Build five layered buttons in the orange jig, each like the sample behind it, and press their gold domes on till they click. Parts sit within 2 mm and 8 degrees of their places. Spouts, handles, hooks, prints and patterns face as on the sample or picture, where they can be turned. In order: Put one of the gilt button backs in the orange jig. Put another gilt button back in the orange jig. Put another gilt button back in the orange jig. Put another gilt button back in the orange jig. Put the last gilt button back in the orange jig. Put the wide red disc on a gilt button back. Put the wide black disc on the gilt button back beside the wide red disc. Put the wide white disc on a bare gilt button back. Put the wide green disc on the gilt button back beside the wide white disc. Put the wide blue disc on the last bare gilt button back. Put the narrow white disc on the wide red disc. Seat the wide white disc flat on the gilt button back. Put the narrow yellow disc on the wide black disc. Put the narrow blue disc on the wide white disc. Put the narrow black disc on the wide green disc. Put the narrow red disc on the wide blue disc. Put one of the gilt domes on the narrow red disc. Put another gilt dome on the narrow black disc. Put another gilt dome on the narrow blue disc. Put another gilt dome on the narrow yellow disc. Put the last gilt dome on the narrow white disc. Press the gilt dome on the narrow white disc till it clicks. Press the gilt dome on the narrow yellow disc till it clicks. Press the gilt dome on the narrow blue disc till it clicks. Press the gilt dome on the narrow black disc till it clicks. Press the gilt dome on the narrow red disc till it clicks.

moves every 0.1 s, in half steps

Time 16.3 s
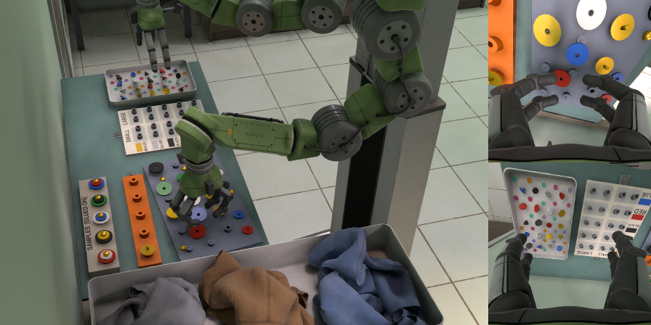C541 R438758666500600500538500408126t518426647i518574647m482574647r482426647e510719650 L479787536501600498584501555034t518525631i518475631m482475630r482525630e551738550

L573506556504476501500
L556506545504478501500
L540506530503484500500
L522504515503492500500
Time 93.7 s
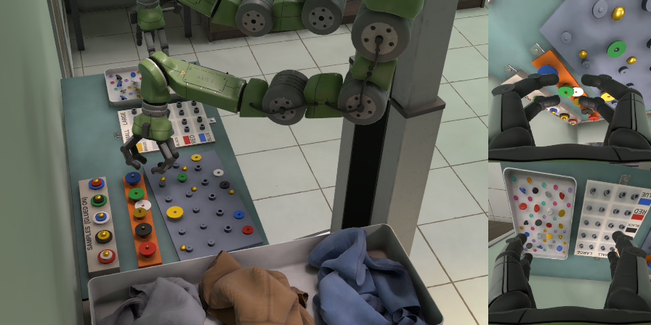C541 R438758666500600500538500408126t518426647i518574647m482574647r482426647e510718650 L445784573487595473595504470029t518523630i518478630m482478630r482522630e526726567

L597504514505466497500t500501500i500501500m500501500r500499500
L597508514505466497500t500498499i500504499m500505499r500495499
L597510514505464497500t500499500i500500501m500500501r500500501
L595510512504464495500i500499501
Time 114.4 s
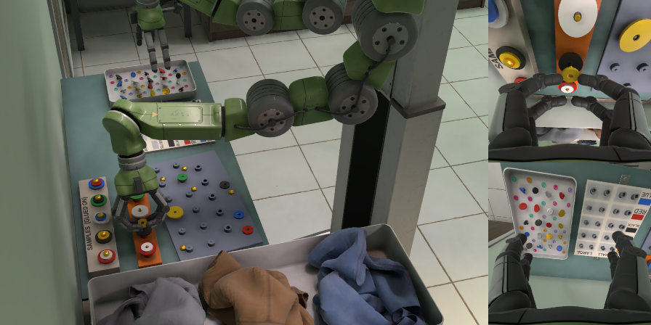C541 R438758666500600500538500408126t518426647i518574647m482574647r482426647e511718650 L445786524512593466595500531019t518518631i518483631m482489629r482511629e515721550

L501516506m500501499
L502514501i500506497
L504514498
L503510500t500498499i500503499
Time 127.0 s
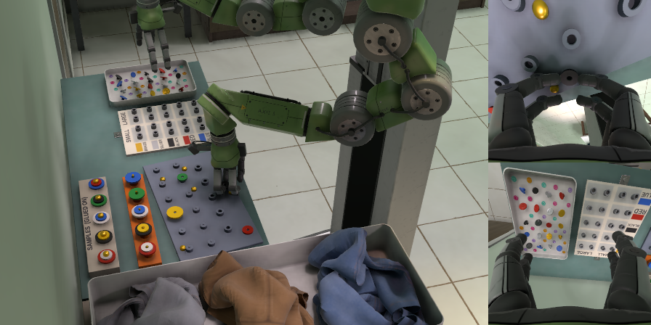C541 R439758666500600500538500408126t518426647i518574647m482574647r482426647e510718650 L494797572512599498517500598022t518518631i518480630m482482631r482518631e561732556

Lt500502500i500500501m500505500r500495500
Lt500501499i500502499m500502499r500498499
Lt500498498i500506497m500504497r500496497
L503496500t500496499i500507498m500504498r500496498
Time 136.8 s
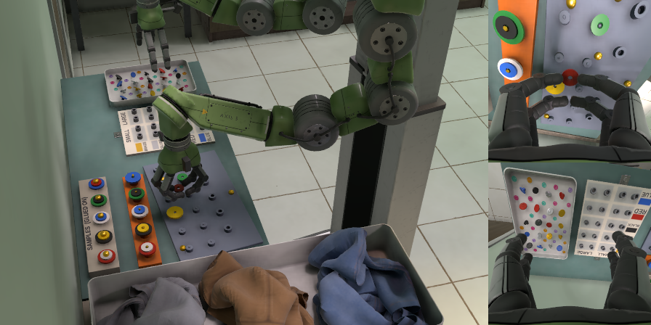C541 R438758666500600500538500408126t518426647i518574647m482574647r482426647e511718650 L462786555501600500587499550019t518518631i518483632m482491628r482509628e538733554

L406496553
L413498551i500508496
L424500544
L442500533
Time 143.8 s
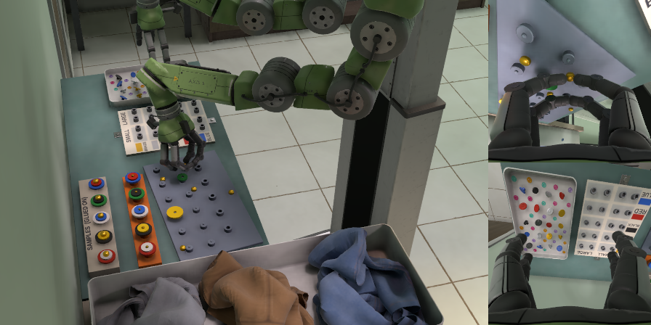C541 R438758666500600500538500408126t518426647i518574647m482574647r482426647e511718650 L467792585528593478562500579008t518512631i518488631m482494630r482506630e520721572

L470466486502524501500
L448466476502530501500t500497498i500505497
L431470468499532502500
L422478463499532502500
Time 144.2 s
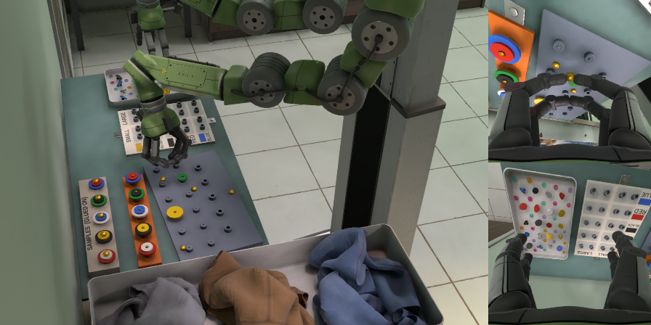C541 R439758666500600500538500408126t518426647i518574647m482574647r482426647e511718650 L456786580523594474576500565008t518512631i518488631m482494630r482507630e515718572

L422484463499532502500i500506497m500504498r500497498
L428490465500532500500t500496497i500507496m500505497r500496497
L435494469499532502500t500495497r500495497
L450498476499528502500t500494497i500508496m500506497r500494497
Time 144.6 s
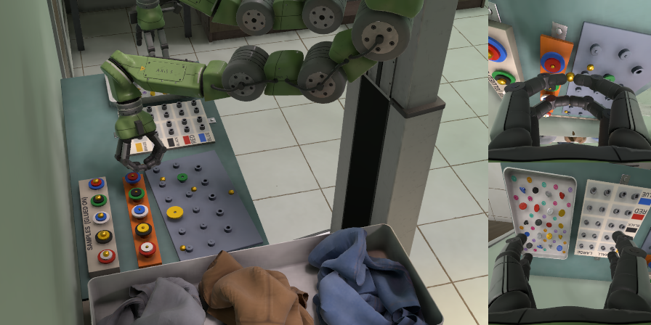C541 R438758666500600500538500408126t518426647i518574647m482574647r482426647e511718650 L439784573517593468590499544008t518512631i518488631m482494630r482506629e504714572

L467500484499522502500t500494496i500509494m500506496r500494496
L485500490
L498500496500504503500t500495497i500508496m500505497r500495497
Lt500497498i500505497m500503499r500497499
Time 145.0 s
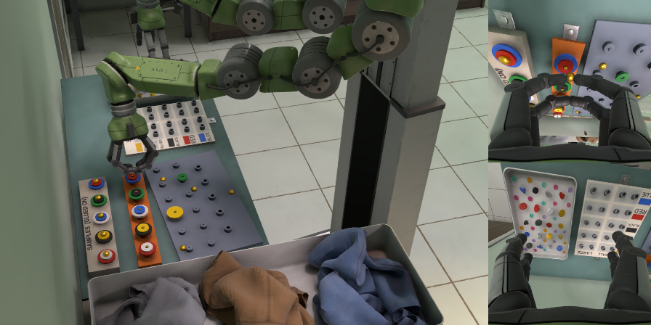C541 R438758666500600500538500408126t518426647i518574647m482574647r482426647e511718650 L436784571514593467593500538008t518512631i518488631m482494629r482506629e501712572

Lm500502499r500498499
L501498498502500501500i500504498
L498504496510500503500
L493510492518500507500
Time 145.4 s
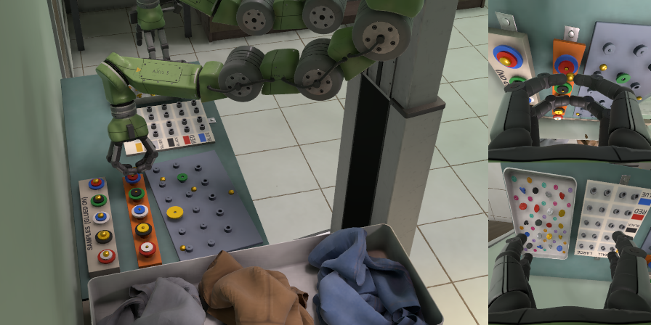C541 R438758666500600500538500408126t518426647i518574647m482574647r482426647e511718650 L435785571513594469593500537008t518512631i518488631m482494630r482507630e502713571

L495514491524500509500
L498514493522500508500
L501514496513500506500
L503510500506500502500
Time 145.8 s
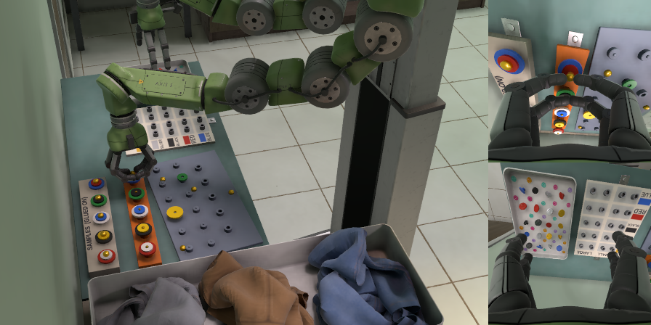C541 R439758666500600500538500408126t518426647i518574647m482574647r482426647e511718650 L434788570508598483593499537008t518512631i518488631m482494630r482507630e505718566

L503508500502500501500
Lt500498499i500503498m500502499r500498499
L504502498t500499500i500501500m500501500r500499500
L504502498t500501500i500499500m500499500r500501500
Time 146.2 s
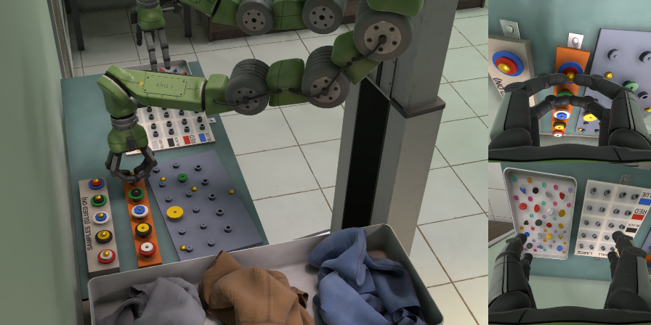C541 R438758666500600500538500408126t518426647i518574647m482574647r482426647e511718650 L434789570507598483593499537008t518512631i518488631m482494630r482507630e505719566

Lt500502500r500501500
Lt500503500i500497500m500498500r500502500
Lt500503500i500497500m500497500r500503500
Lt500503500i500496500m500496500r500504500
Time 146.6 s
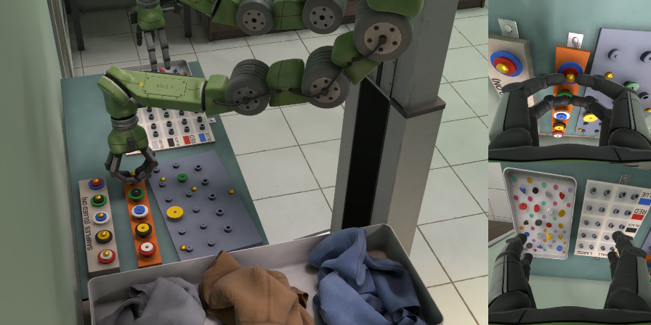C541 R438758666500600500538500408126t518426647i518574647m482574647r482426647e511718650 L434790570508598483593499537014t518516631i518486631m482491630r482510630e505719566

Lt500501500i500498500m500494500r500506500
Lm500495500
L503492500t500499500m500496500
L503484500
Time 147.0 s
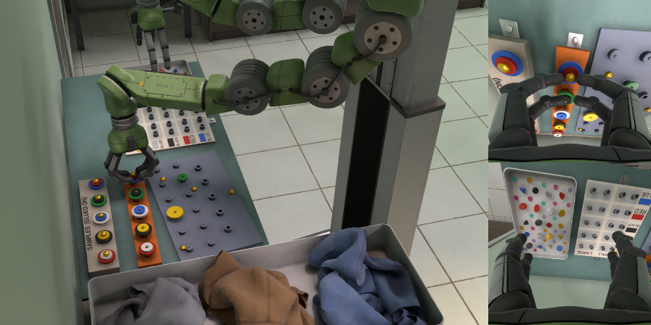C541 R438758666500600500538500408126t518426647i518574647m482574647r482426647e511718650 L434789570508598483593499537016t518516631i518484631m482486630r482515630e505719566

L503474500
L507468498500502500500t500501500i500499500m500498500r500502500
L525472494500508500500e524518496
L549484490497516500500e549542493
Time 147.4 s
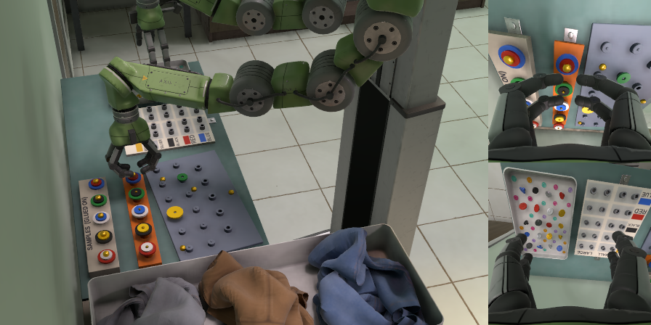C541 R438758666500600500538500408126t518426647i518574647m482574647r482426647e511718650 L437784570507598483594500534017t518516631i518483631m482484630r482516630e507719566

L575496486496520499500
L591502486496522499500
L598512484496522499500
L595516484496520499500
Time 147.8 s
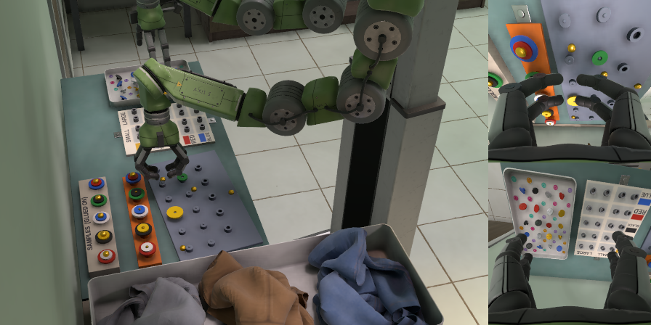C541 R439758666500600500538500408126t518426647i518574647m482574647r482426647e511717650 L452784567503598480598501521017t518517631i518483631m482483630r482517630e525731563

L589518485497520497500
L580518487497520497500
L563516489497518497500
L543510494497514497500
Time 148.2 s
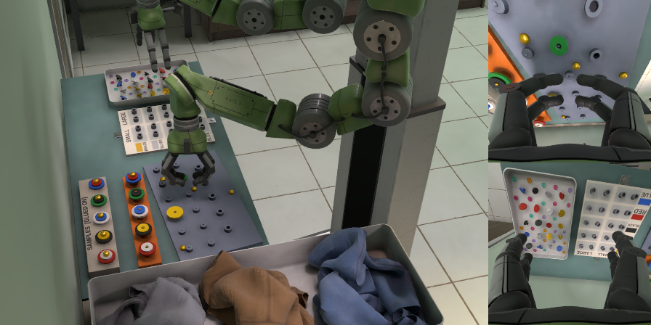C541 R439758666500600500538500408126t518426647i518574647m482574647r482426647e510717650 L469788564500597477600501505017t518517631i518483631m482483630r482517630e542737561

L524506496
L510502498498502499500
hold
hold
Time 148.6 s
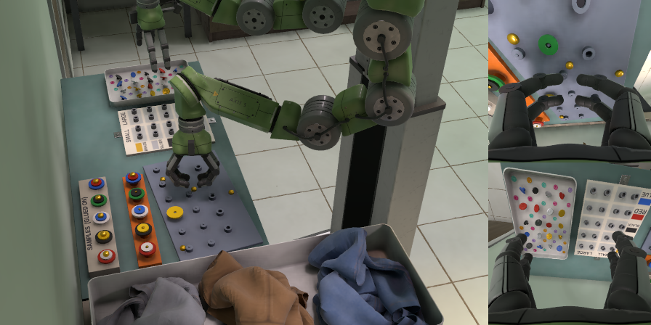C541 R438758666500600500538500408126t518426647i518574647m482574647r482426647e510717650 L471788564501597476600500503017t518517631i518483631m482483630r482517630e544738560

L500516500
L500532500
L501536498
L501526498
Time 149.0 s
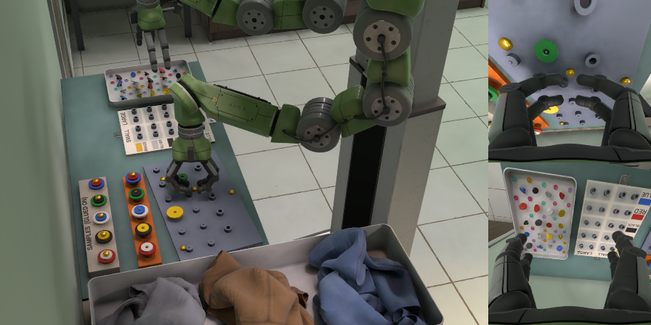C541 R438758666500600500538500408126t518426647i518574647m482574647r482426647e511717650 L470794564501597476600500504017t518517631i518483631m482483630r482517630e544740560

L503520500
L503512500
L503506500
hold
hold
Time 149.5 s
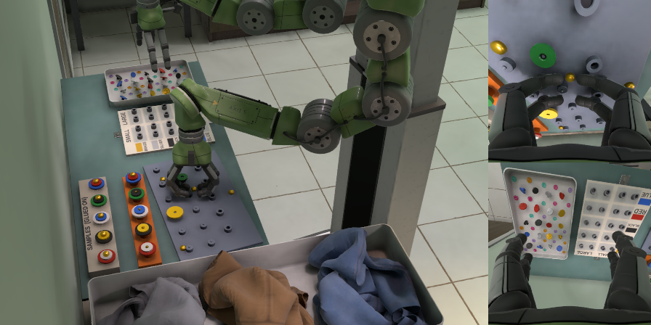C541 R439758666500600500538500408126t518426647i518574647m482574647r482426647e511717650 L470797564501597476600500503017t518517630i518483631m482483630r482517630e544741560

Lt500497500i500503500m500502500r500498500
Lt500495500i500505500m500505500r500495500
Lt500495500
Lt500496500i500505500m500505500r500495500
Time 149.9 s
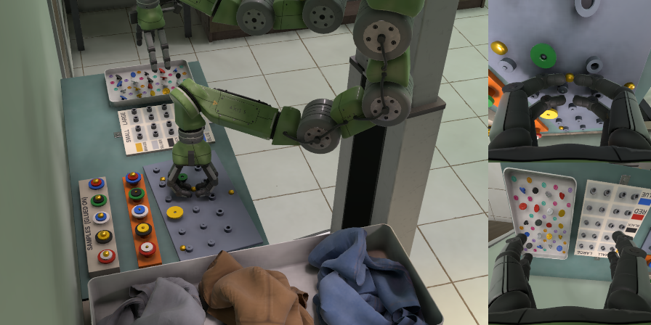C541 R438758666500600500538500408126t518426647i518574647m482574647r482426647e511717650 L470797564501597476600500504010t518513630i518487631m482487630r482513630e544741560

Lt500502500i500500501m500505500r500495500
Lm500505500r500495500
Lm500505501r500495501
Lm500505500r500495500
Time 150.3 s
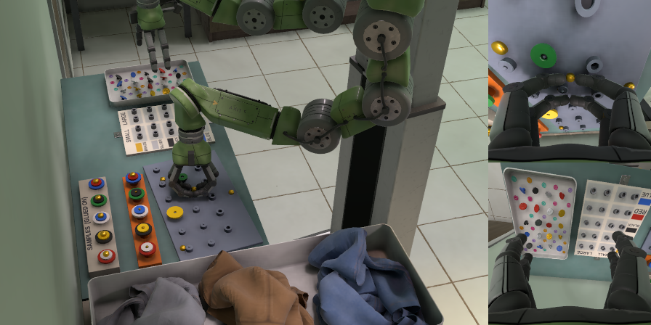C541 R438758666500600500538500408126t518426647i518574647m482574647r482426647e511717650 L470797564501597476600500504012t518514630i518487631m482493631r482507631e544741560

Lt500497499i500504498m500502498r500498498
Lt500494498i500508497m500505496r500495496
Lt500494498i500509496m500506495r500494495
L501494498t500496499i500506498m500504498r500496498
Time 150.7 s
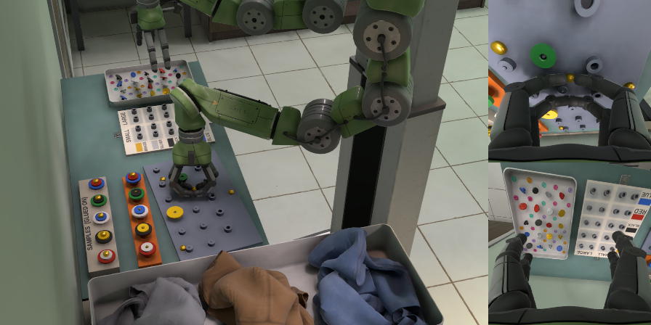C541 R439758666500600500538500408126t518426647i518574647m482574647r482426647e511717650 L470797564501597476600500504008t518513630i518488631m482494629r482506629e544741560

L501488498t500496498i500507497m500504498r500496498
L501478498m500505498r500495498
L500472497t500496498i500506497m500504498r500496498
L487468494t500497498i500505498m500503499r500497499
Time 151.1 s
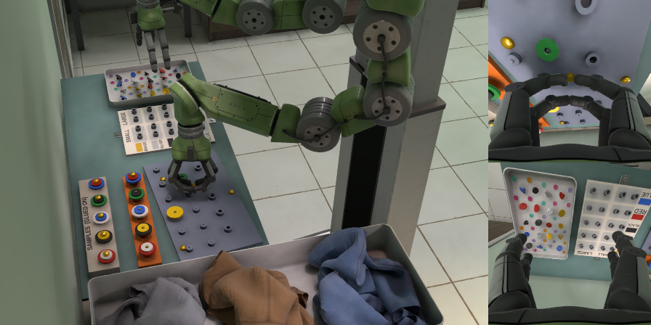C541 R438758666500600500538500408126t518426647i518574647m482574647r482426647e511717650 L470792564501597476600500503008t518513631i518489631m482494630r482506630e544740560

L469466491
L444466486
L428470481e429478505
Re497502500 L418476478e422478504
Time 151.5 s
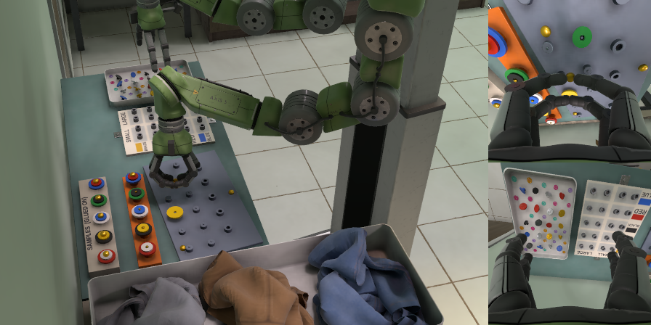C541 R439758666500600500538500408126t518426647i518574647m482574647r482426647e510718650 L457786561501597476600499504008t518513631i518489631m482494630r482506630e534735561

L418484478t500496498i500506497m500504498r500496498
L422488479m500505497r500495497
L433494482t500495497i500507496
L448498484t500494497i500508495m500506496r500494496
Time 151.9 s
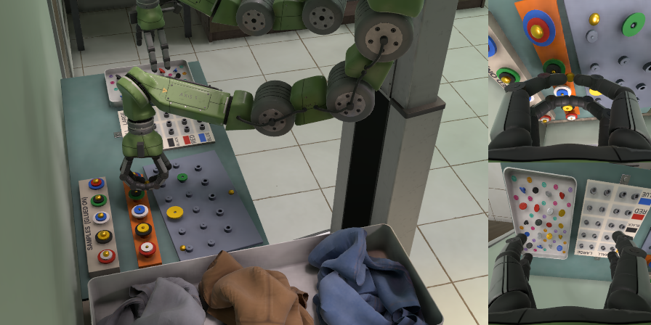C541 R438758666500600500538500408126t518426647i518574647m482574647r482426647e511718650 L441784557502597476600499504008t518512631i518489631m482494630r482506630e518729561

L466500488i500509495m500507496r500493496
L484502495
Lm500506497r500494497
Lt500496498i500506497m500504499r500497499
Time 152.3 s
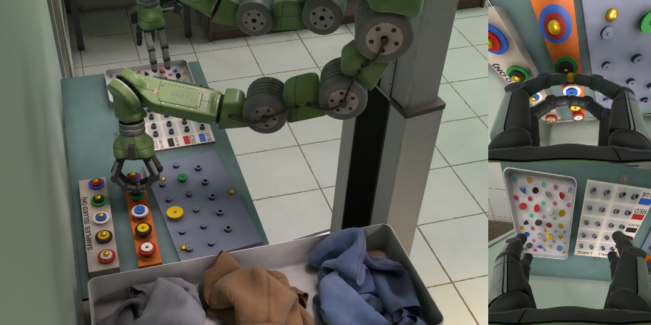C541 R438758666500600500538500408126t518426647i518574647m482574647r482426647e511718650 L438785556501597476600500504008t518512631i518489631m482494630r482506630e514727561

Lt500497498i500505498m500503499
L501500498
L495510496509500495500
L488520493518500491500i500505497
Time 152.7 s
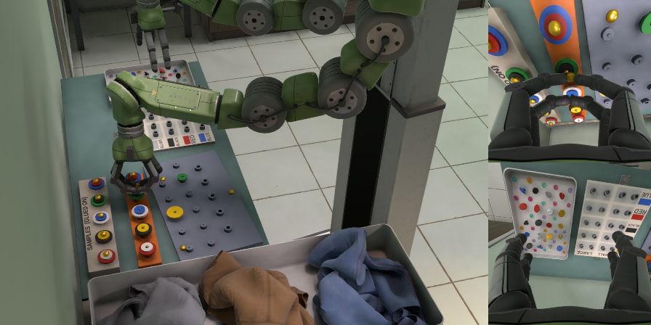C541 R439758666500600500538500408126t518426647i518574647m482574647r482426647e511718650 L437786556503598480600497504008t518512631i518489631m482494630r482506630e513726560

L489518494516500493500t500496498
L497512497t500496497i500506496m500504497r500496497
L503506500t500496498i500505497m500503498r500497498
L504504501t500497498i500504498m500502499r500498499
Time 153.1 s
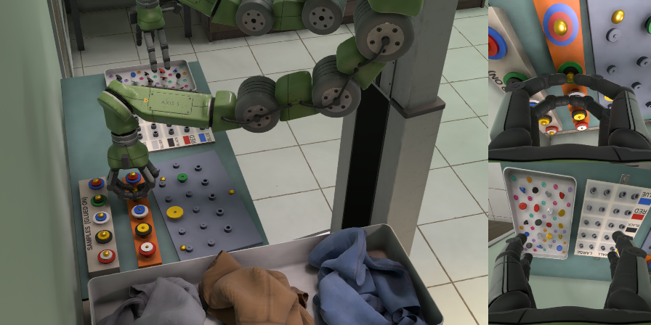C541 R438758666500600500538500408126t518426647i518574647m482574647r482426647e511718650 L436789555506599485600495503008t518512631i518489631m482494630r482506630e510724558

Lt500499500i500501500m500501500r500499500
L503502500t500501500i500499500m500499500r500501500
Lt500502500i500498500m500499500r500501500
Lt500503500i500497500m500498500r500502500
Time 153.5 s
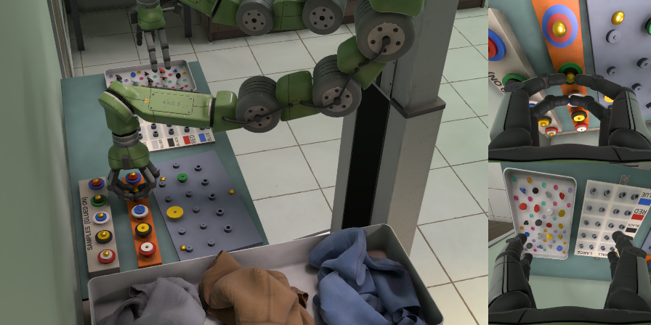C541 R438758666500600500538500408126t518426647i518574647m482574647r482426647e511718650 L436790555506599485600495503010t518514631i518487631m482493631r482508631e510725558

Lt500503500i500497500m500497500r500503500
Lt500503500i500496500m500494500r500506500
Lt500501500i500498500m500493500r500506500
Lr500505500
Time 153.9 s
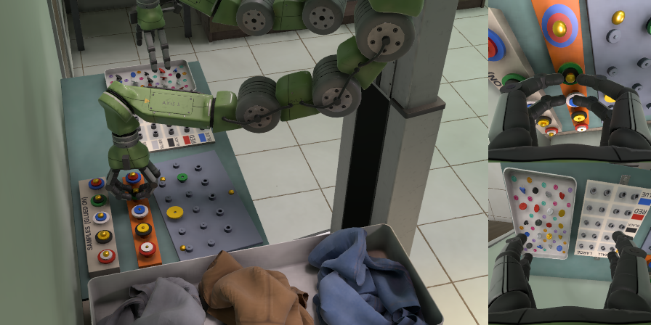C541 R438758666500600500538500408126t518426647i518574647m482574647r482426647e511718650 L436790555506599485600495503017t518517631i518484631m482486631r482513631e510725558

L501496498t500499500
L501490498
L503484497
L504474498
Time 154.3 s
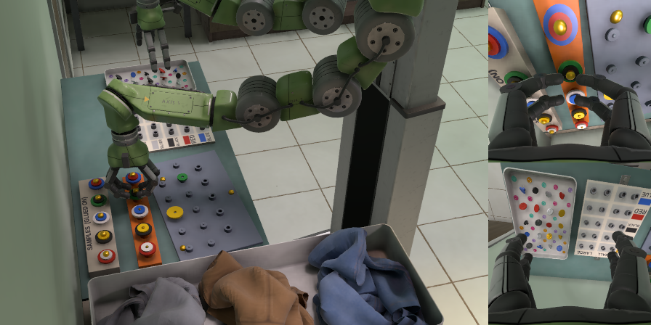C541 R438758666500600500538500408126t518426647i518574647m482574647r482426647e511718650 L436788555506599485600495503016t518516631i518484631m482485631r482515631e510724558

L510468500502498501500t500501500i500499500m500498500r500502500
L530474504502486504500
L556486507503474505500m500499500
L583494508505466507500
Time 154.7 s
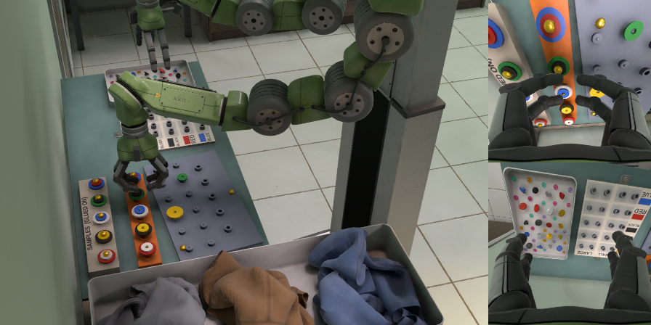C541 R438758666500600500538500408126t518426647i518574647m482574647r482426647e511718650 L443783556504599487599498515017t518517631i518483631m482483631r482517631e516726558

L598500509506466505500
L605506510505466504500e595536494
L604510511505466504500e595534494
L604514511506466502500e597530494
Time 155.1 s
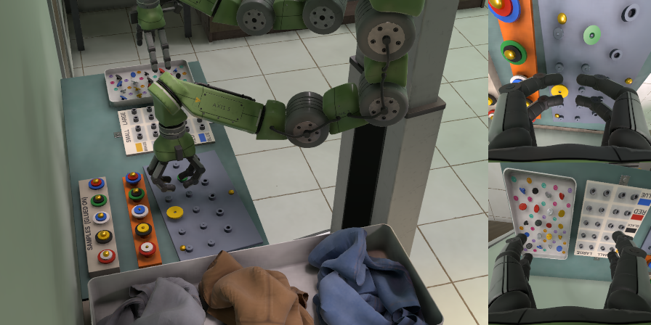C541 R439758666500600500538500408126t518426647i518574647m482574647r482426647e511718650 L464784559502600492592502538017t518517631i518483631m482483631r482517631e536734557

Re500502500 L604514511506464502500e600520493
L604516511506464502500
L602516513506466502500
L599518511507466501500
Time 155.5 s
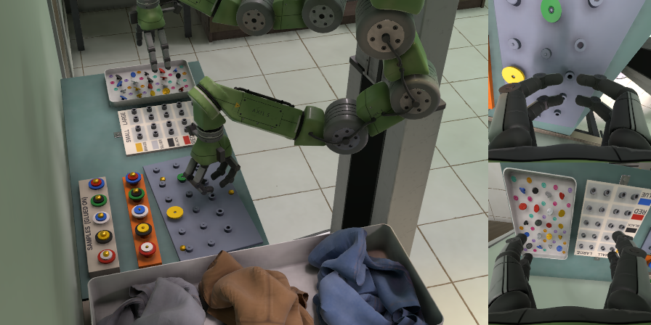C541 R439758666500600500538500408126t518426647i518574647m482574647r482426647e510718650 L485787561501600496580502560017t518517631i518483631m482483631r482517631e557737555

L585514509507468501500
L565512506506472502500
L543508504504478501500
L522504502
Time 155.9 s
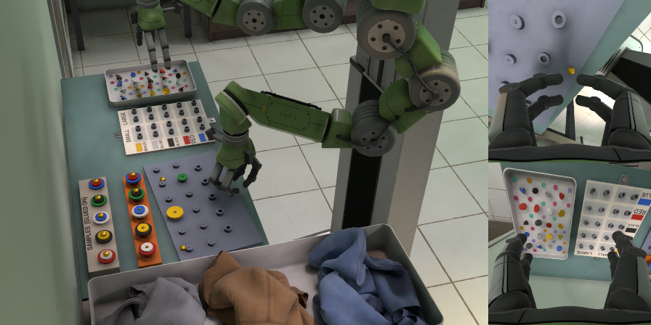C541 R439758666500600500538500408126t518426647i518574647m482574647r482426647e510718650 L497790563500600500568500573017t518517631i518483631m482483631r482517631e572737553

hold
L503500500
L503500500500500500500
hold
L503504500
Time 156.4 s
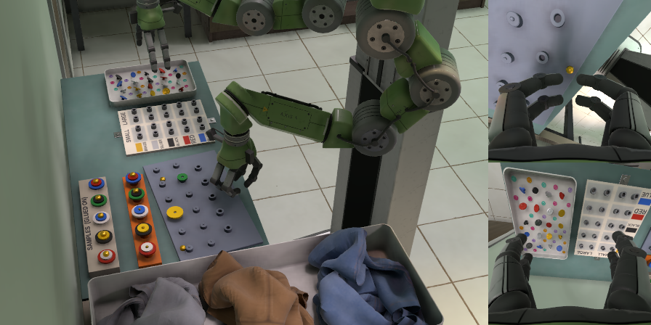C541 R438758666500600500538500408126t518426647i518574647m482574647r482426647e510718650 L497790563500600500568500574017t518517631i518483631m482483631r482517631e573737553

L501518498
L501532498
L502534501
L502528501
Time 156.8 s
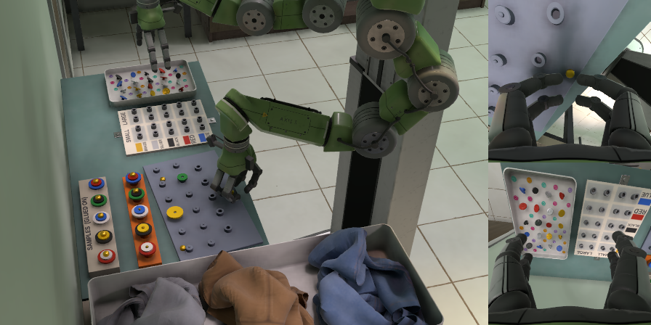C541 R438758666500600500538500408126t518426647i518574647m482574647r482426647e510718650 L497795563500600500568500574017t518517631i518483631m482483631r482517631e573739553

L503518500
L503510500
L503504500
hold
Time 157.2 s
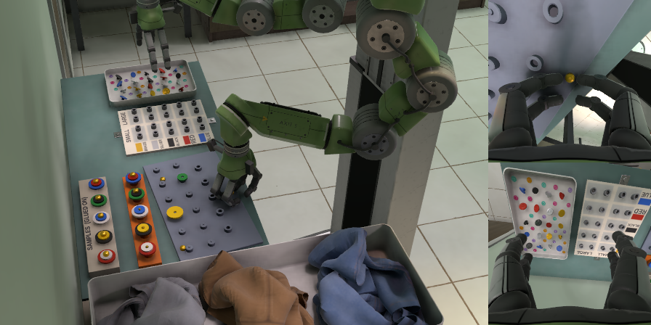C541 R439758666500600500538500408126t518426647i518574647m482574647r482426647e510718650 L497798563500600500568500574017t518517631i518483631m482483631r482517631e573739553

hold
Lt500496500i500504500m500503500r500497500
Lt500494500i500506500m500505500r500495500
Lm500505500r500495500
Lt500496500i500506500m500505500r500495500
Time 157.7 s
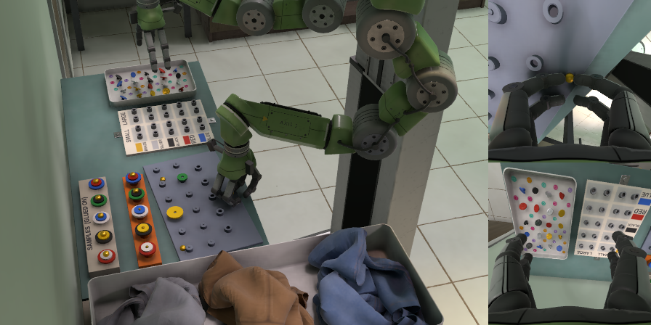C541 R438758666500600500538500408126t518426647i518574647m482574647r482426647e510718650 L497798563500600500568500574010t518512631i518486631m482486631r482514631e573739553

Lt500502499i500500499m500505500r500495500
Lm500505500r500495500
Lm500505500r500495500
Lt500499500i500501500m500501500r500499500
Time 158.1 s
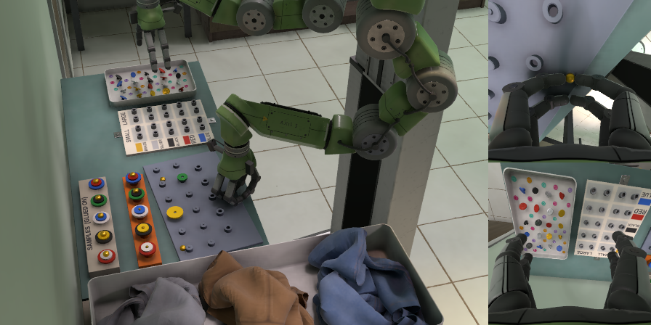C541 R438758666500600500538500408126t518426647i518574647m482574647r482426647e510718650 L497798563500600500568500574011t518514630i518487631m482493631r482508631e573739553

Lt500497499i500505498m500503498r500497498
Lt500495498i500508497m500505496r500495496
Li500506497m500505497r500496497
L501494498r500496498
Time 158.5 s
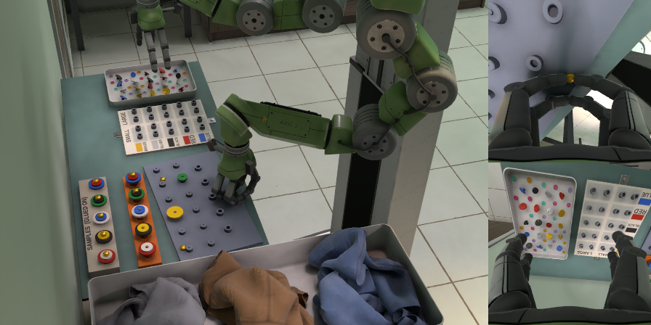C541 R439758666500600500538500408126t518426647i518574647m482574647r482426647e510718650 L497798563500600500568500574008t518513630i518488630m482494630r482506630e573739553

L501486498
L501478498
L497472497t500496498i500506498
L476468491
